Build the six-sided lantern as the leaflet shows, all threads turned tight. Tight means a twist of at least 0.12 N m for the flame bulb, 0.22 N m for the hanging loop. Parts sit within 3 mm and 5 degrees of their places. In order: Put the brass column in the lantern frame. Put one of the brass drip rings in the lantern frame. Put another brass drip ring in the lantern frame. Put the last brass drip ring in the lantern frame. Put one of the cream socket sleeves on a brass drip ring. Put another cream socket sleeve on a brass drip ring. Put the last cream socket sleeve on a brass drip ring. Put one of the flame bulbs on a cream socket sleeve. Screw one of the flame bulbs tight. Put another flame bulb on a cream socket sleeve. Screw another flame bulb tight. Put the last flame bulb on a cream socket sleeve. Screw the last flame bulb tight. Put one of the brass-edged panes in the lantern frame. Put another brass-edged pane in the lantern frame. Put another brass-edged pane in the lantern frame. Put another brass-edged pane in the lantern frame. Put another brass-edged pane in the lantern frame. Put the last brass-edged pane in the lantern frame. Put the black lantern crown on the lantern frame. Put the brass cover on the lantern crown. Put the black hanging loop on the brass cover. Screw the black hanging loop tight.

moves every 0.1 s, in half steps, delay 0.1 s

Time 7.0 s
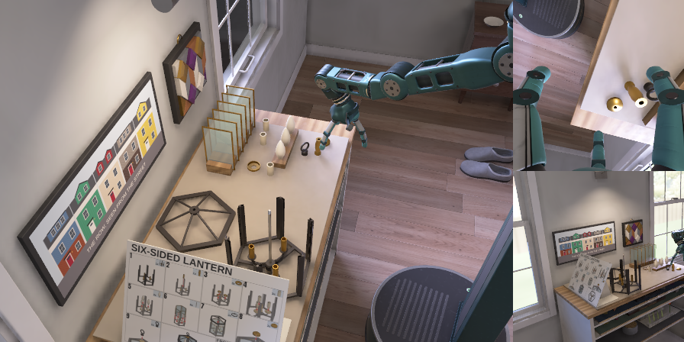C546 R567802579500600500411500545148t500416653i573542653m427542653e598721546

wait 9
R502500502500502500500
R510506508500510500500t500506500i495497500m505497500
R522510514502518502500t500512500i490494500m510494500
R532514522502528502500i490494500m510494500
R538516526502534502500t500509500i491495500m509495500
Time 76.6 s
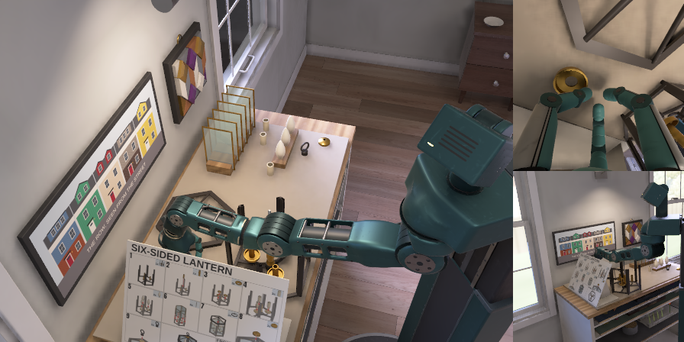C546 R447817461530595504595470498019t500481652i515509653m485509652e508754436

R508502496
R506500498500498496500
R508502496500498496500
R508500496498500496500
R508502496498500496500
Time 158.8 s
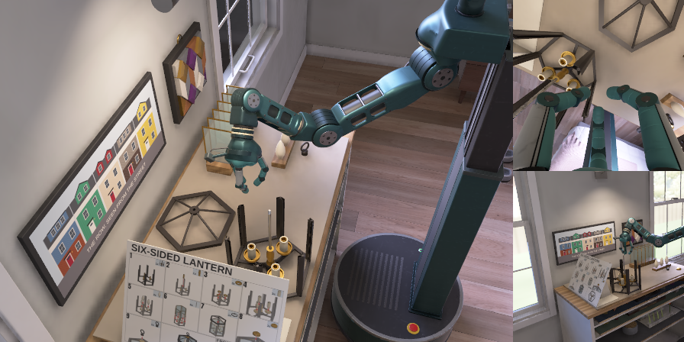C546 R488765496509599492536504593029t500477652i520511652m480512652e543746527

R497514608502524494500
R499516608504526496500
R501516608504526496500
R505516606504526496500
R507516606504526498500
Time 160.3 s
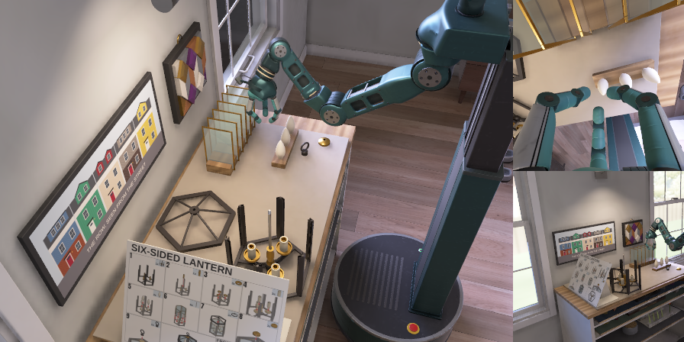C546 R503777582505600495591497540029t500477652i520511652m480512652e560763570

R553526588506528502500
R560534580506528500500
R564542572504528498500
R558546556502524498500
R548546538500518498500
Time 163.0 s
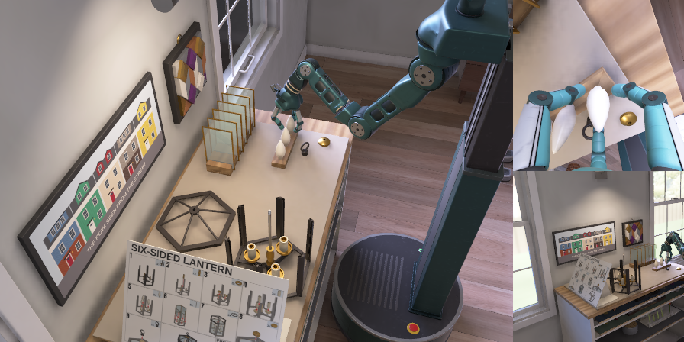C546 R524810606505600497599495511043t500471652i526515652m474515652e584780570

Rt500505500i496498500m504498500
Rt500505500i496498500m504498500
Rt500505500i496498500m504498500
Rt500499500i496498500m500500501
Rt500499500i496498500m499500500
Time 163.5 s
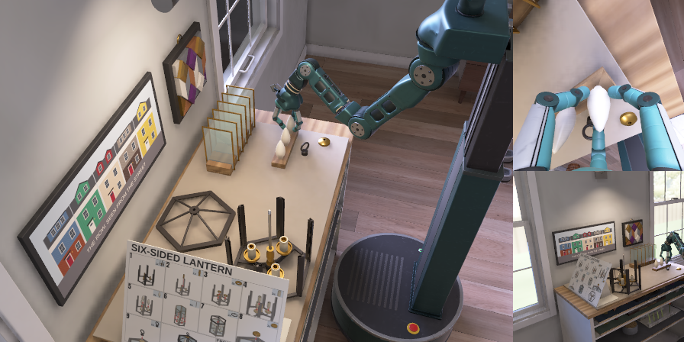C546 R524810606505600497599495511032t500476653i521512652m478513653e584780570

Rt500504499i497498499m504498498
Rt500508497i494496496m509495496
Rt500508497i493496496
R500496500
R500472500
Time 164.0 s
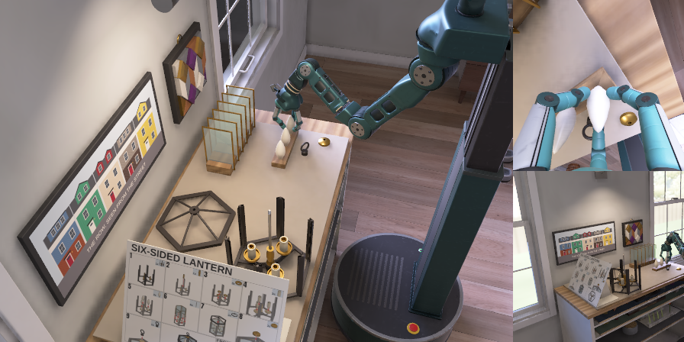C546 R524810606505600497599495511030t500477652i519511652m478513652e584780570

R498444498
R486420492500494500500
R470410482498484498500
R450420464498474496500
R432438446496468494500
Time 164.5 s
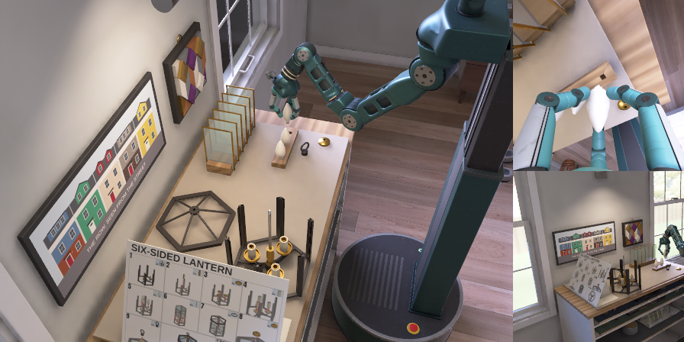C546 R518790602506600497597495522030t500477652i519511652m478513652e573771575

R426448432496466496500
R430456424496466498500
R437460418498468500500
R439460414498470500500
R445462412498470500500
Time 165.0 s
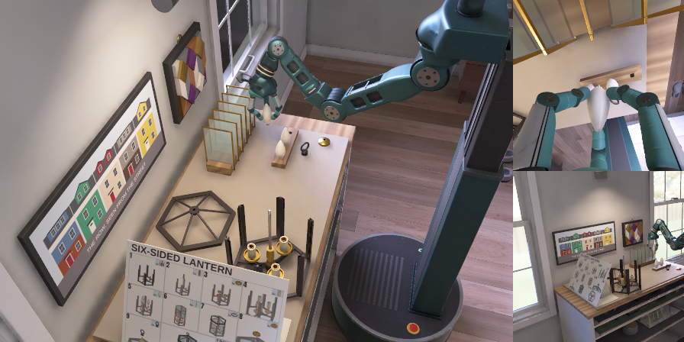C546 R499778581510599497586493551030t500477652i519511652m478513652e556759570

R449464410498470502500i494497498m509496497
R455464406498470502500i494497498m509496497
R459464402498470504500m509497497
R463464400498472504500i493497497m509497497
R467464398498472504500i493497497m509497497
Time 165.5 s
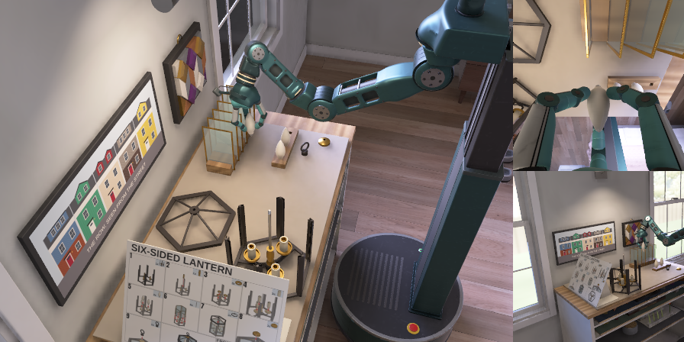C546 R486768556509600499569495572030t500477652i519511652m478512652e545749558

R473462398498470504500i493497497m509497497
R479464398498472504500m509497497
R485464396498472504500i493497498m509497497
R489466394500472504500i493497498m509497497
R495466394500472504500i493497498m509497497
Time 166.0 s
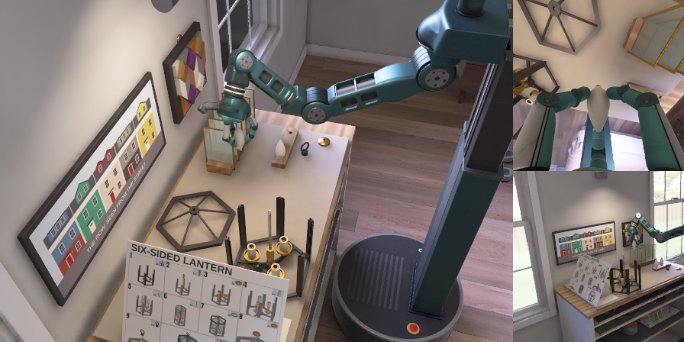C546 R480759527506600500547497588030t500477652i519511652m478512652e538739542

R499466394498472506500i493497497m509497497
R503468394496474506500i493497497m509497497
R509470392498474506500i493497497m509497497
R515472392498472506500i493497497m509497497
R519474394498472504500i493497497m509497497
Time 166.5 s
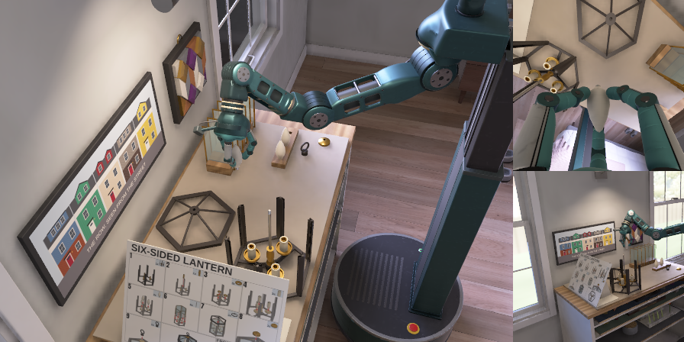C546 R480750498500600500523500597030t500477652i519511652m478512652e537731526

R523476394498472504500i493497497m509498497
R529478394496472506500i493497497m509498497
R535480396496472506500i493497497m509498497
R539484396498472504500i493497497m509498497
R543488398498472504500i493497497m509498497
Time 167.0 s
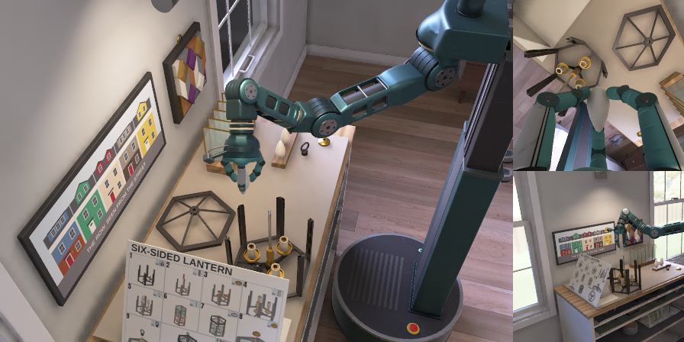C546 R488745469496600498496502600030t500477652i519511652m478513652e540723509

R549494400498472504500i493497497m509498497
R553506404500470502500i493497497m509498497
R557522412502468502500i493497497m509498497
R552550432506468500500i493497497m509498497
R546578456508470496500i493497497m509498497
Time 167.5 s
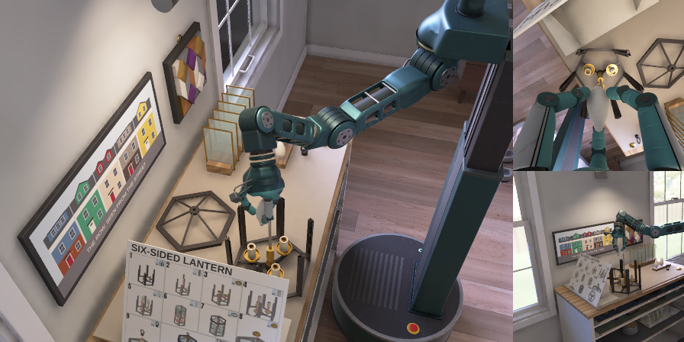C546 R501749445495600499468500595030t500477652i519511652m478513652e547721495

R532596484510476494500i493497497m509498497
R518602504510482494500i493497497m509498497
R508590510506490496500i493497497m509498497
R502572506i493497497m509498497
R500552502i493497497m509498497
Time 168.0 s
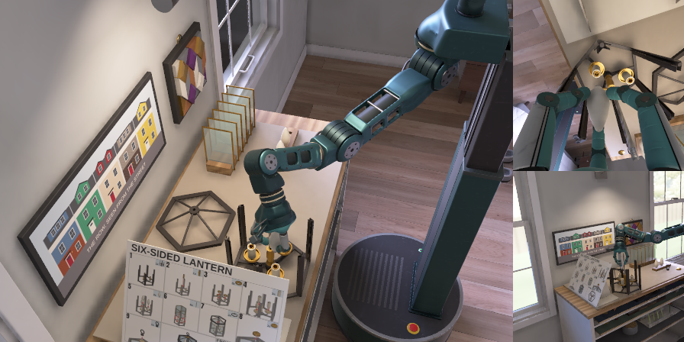C546 R506774444499600505455495589030t500477652i519511652m478513652e551731494

R500536500500500500500i493497497m509498497
R500518500i492497497m509498497
Ri492497497m509498497
Ri492497497m509498497
Ri492497497m510498497
R502502500i492497497m510498497
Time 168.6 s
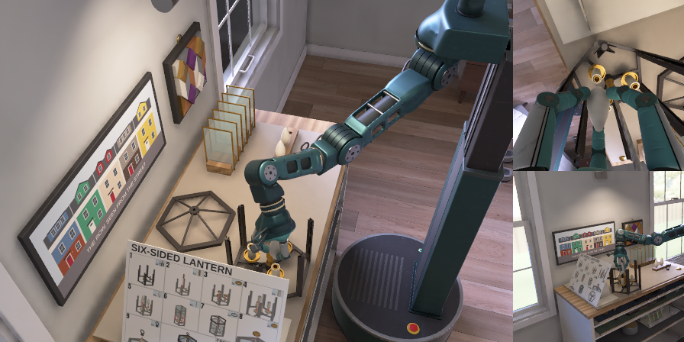C546 R506779444499600505455495589030t500477652i519511652m478512652e551733494

R502518500i492497497m509498497
R500534498i492497497m510498497
R500536498i492497497m510498497
R500528500i492497497m510499497
R500520500i492497497m510499497
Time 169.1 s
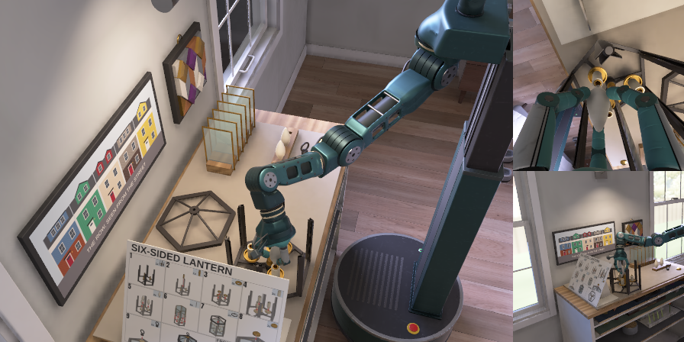C546 R506786443499600505455495589030t500477652i519511652m478512652e552735494

R500516500i492497497m510499497
R500512500i492497497m510499497
R500508502i492497497m510499497
R498504500i492497497m510499497
Ri492497497m509499497
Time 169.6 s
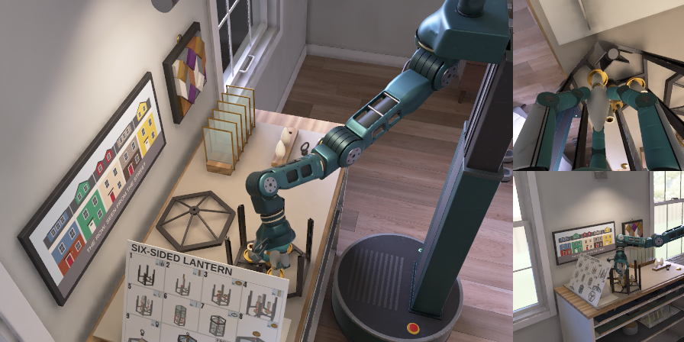C546 R506789443499600505455495589030t500477652i519511652m479512652e552735494

Ri491497496m509499497
Ri491497496m509499497
R500500500500506500500i491497496m509499497
R500500502500536500500i491497496m509499497
R500500502500568504500i491497496m509499497
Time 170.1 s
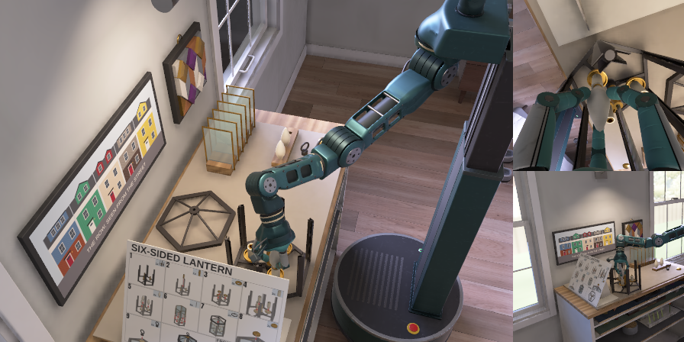C546 R506789443500600505471495596030t500477652i519511652m479512652e553738495

R502500502500588506500i491497496m509499497
R502500502500598506500i490496496m510498497
R502500500498582504500t500508497i489496495m511498496
R502500500498540502500t500509497i488495495m512497496
Ri488495495m512497496
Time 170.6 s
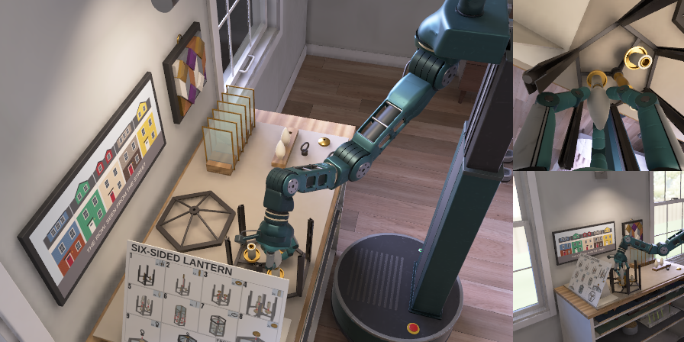C546 R506789444500600504532496595030t500477652i519511652m479512652e561752497

Rt500506498i491497496m508499497
Ri491497497m508499498
Ri491497497m508499498
Rt500505498i493497497m506499498
Rt500502499i498499499m502500499
Rt500499500i500500499m499500500
Rt500499500i501501500m499501500
R502502500502492500500t500498500i501501500m498501500
R502502500502456498500
R500500500502418496500m499500500
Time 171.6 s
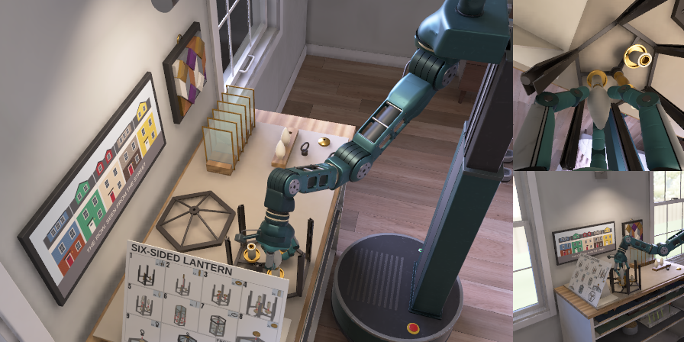C546 R506789443499600506526495596034t500475653i521512652m477513652e560750496

R498500500500402496500m501499500
R498498500498404494500i500500499
R500498500498434496500
hold
R502500502500496500500
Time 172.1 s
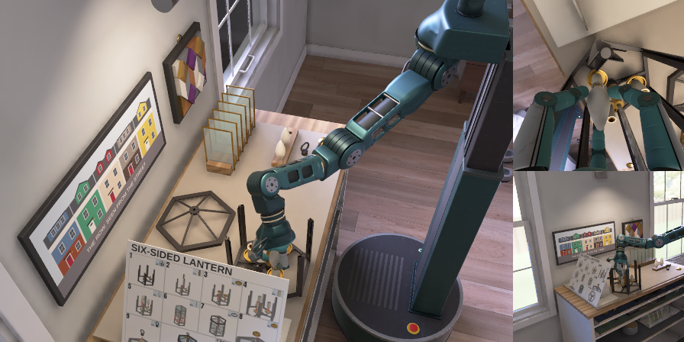C546 R506789443499600505455495589034t500474652i522513652m478513652e552737495

hold
R500500500t500502500i500500501m501499500
Rt500505500i501501501m504498500
R498500500500502500500
R498500500500504500500t500501500m501499500
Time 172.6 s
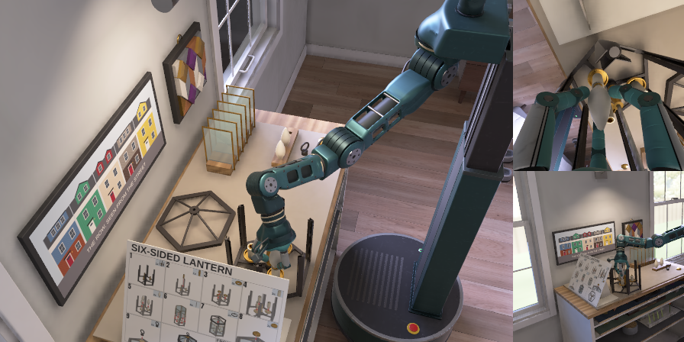C546 R506789443499600505455495589033t500477653i523513653m479512653e552736495

R498500500500508500500t500503498i495497498m504498498
R498502502500536502500t500506497i491495496m508495496
R498502500500570504500t500509496i488493495m511494495
R500500500500594506500i491495496
R500500500500602506500
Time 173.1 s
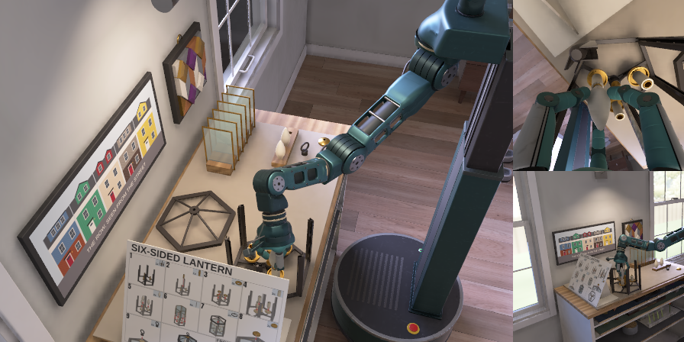C546 R506789443499600505499495600030t500477652i520512651m480512652e558747496

R500500500498576504500i492495497
R500500500498532502500
Rt500506498i494497498m508495497
Ri495497498m507495497
Rt500505498m506496497
Rt500502499i498499499m503498499
Rt500500499i500500499m499500500
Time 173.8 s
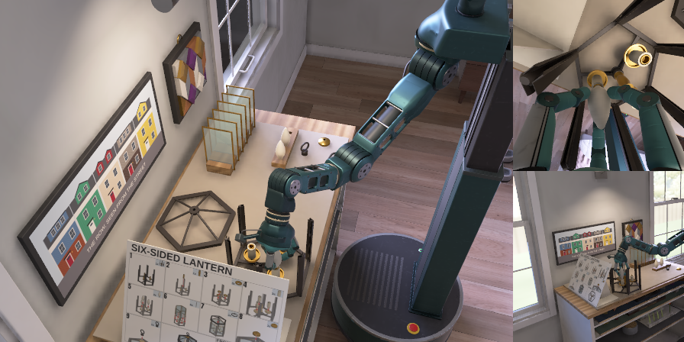C546 R506789443499600505532496595032t500476652i521512652m479512652e561752496

Rt500499500i501500500
R500500500500496500500t500498500i501501500m499501500
R500500500502468498500
R500502502502428496500
R500500502500404496500
R500500500500402494500
R500498500500424496500
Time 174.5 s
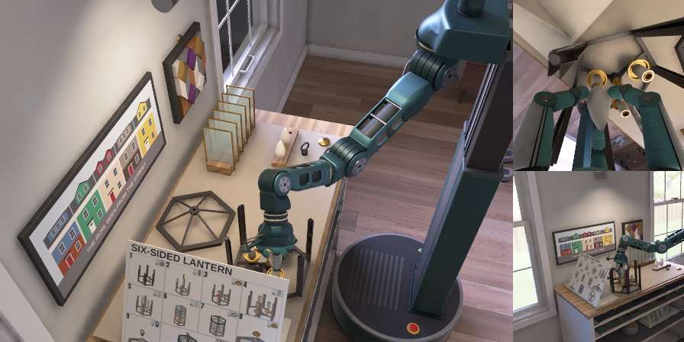C546 R506789444499600505479494598034t500474652i522513652m478513652e554741495

R500498500498462498500
hold
Rm499500500
hold
R500500500
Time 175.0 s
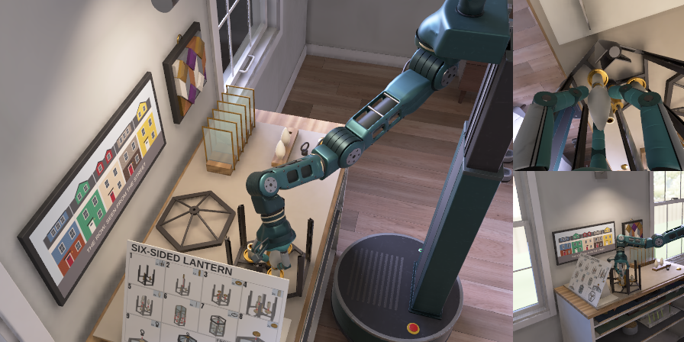C546 R506789443499600505455495589035t500474652i522513652m478513652e552736495

Rt500502500i499499500m502499500
R500500500502502500500t500504500i497498500m504498500
Rt500504500
R500500500500504500500t500501500i500500501m501500500
R500500500500510500500t500503498i496498498m505497497
R500500502500542502500t500506497i492495496m509495496
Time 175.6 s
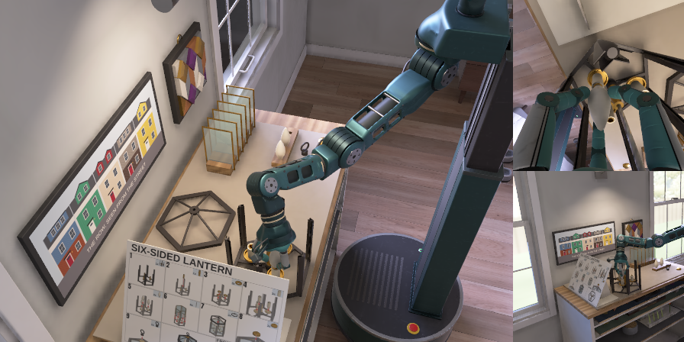C546 R506789443499600505458495591032t500476652i522512653m479512653e553737495

R500502500500576504500t500508497i489494495m511494495
R500500500498598506500t500508497
R500500500498600506500
R500500500498566504500
R500500500500526502500
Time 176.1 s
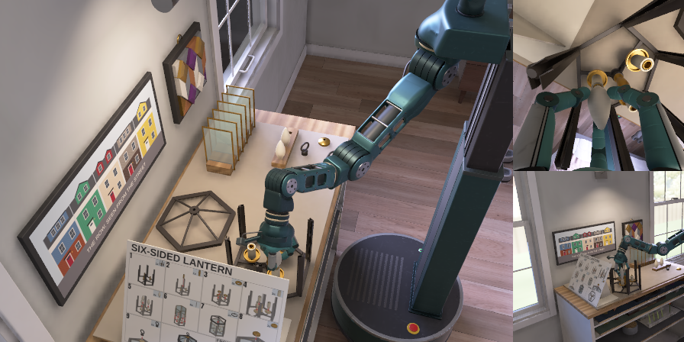C546 R506789443499600505531496595030t500477652i520512652m480511652e561752496

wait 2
Rt500506498i493496497m507496497
Rt500502499i497498499m503498499
R500500500500498500500t500499500i501500500m499500500
R500500500500492500500t500499500
R500500502500456498500t500498500i501501500m499501500
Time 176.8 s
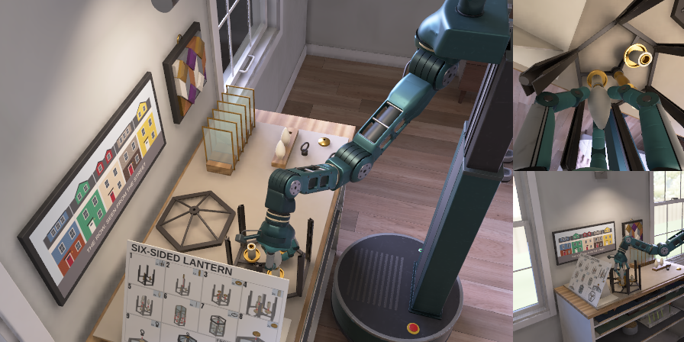C546 R506789443499600505532495595032t500476652i521512652m479512652e561752496

R500500502502418496500
R498500500502402494500
R498500500500404494500
R500498500498434496500
R502498500498472498500
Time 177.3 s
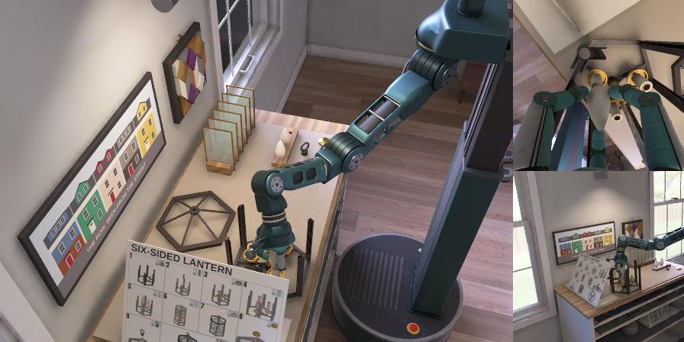C546 R506789444499600505460495591034t500474652i522513652m478513652e553737495

hold
hold
R498500500500502500500t500501500i499499500
R498500500500504500500t500504500i496498500m503498500
hold
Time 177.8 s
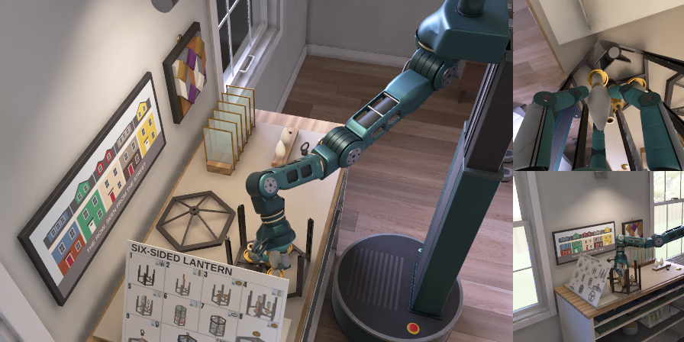C546 R506789443499600505455495589033t500475652i522513652m478513652e552736495

R500500500500510502500t500504500i496498500m499500500
R500500500500542502500t500502499i497498499m503498499
R500502500500578504500t500505498i493496497m507496497
R500502502500598506500t500506497i491495495m510494495
R502500500498600506500t500507497i490494495m511494495
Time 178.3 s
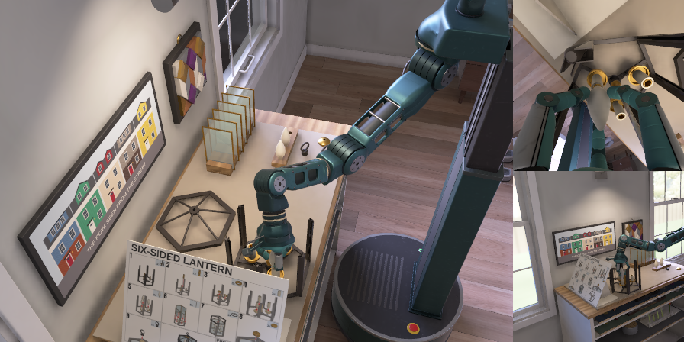C546 R506789444499600505503495600030t500477652i520512652m479512652e558748496

R502500500498566504500
R502500500500526502500t500508497
hold
R500500500500500500500
Rt500506498i492495496m508495497
Rt500502499i497498499m503498499
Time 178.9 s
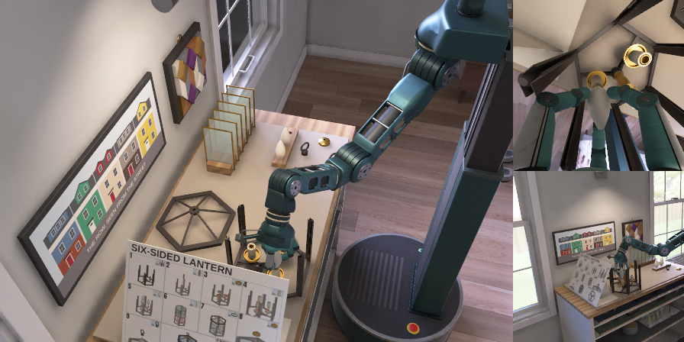C546 R506789444499600505533496594030t500477652i520512652m480512652e561752496

R500500500500498500500t500499500i501500500m499500500
Rt500499500i501501500
R500500500500494500500t500498500i502501500m498501500
R502500500502460498500
R500500500502420496500
R498500500500404494500m501500500
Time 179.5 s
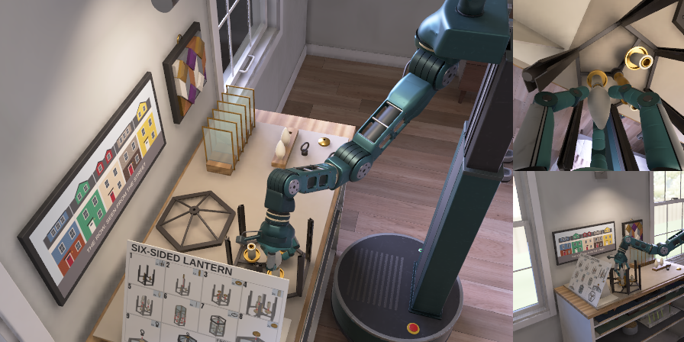C546 R506789443499600506512494599035t500474652i523513653m478513652e558748496

R498500502500402494500
R500498500500430496500m501500500
Rt500499500m499500500
R502500500500494500500
hold
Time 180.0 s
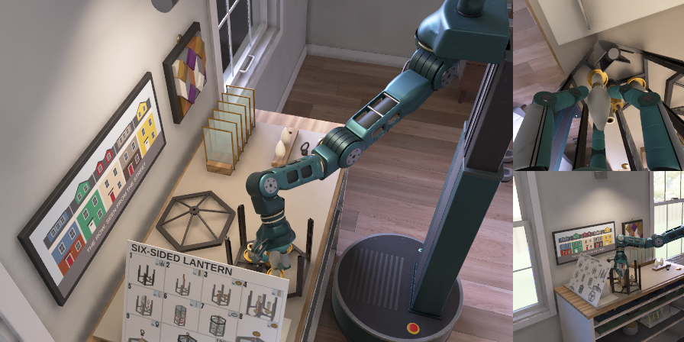C546 R506789443499600505455495589035t500474652i523513652m478513652e552736495

Rt500501500i499499500
R498500500500502500500t500504500i496497500m503498501
R498500500500504500500
Rt500504500i499500500
R500500502500504500500t500501500i498499499m502499499
